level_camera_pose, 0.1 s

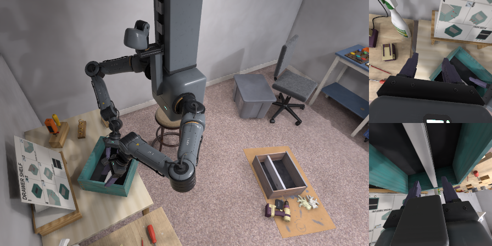R -374 1189 814, -9 80 -59, 98 -3 -18, 55. L -325 1014 575, -58 77 -28, -43 0 90, 60. Base. Camera 2222, 4 72 69, 100 -5 0
R407797453491580441598497482055 L419753394442577472457500590060 B500500500

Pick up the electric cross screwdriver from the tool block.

R402791456490582443592487464065
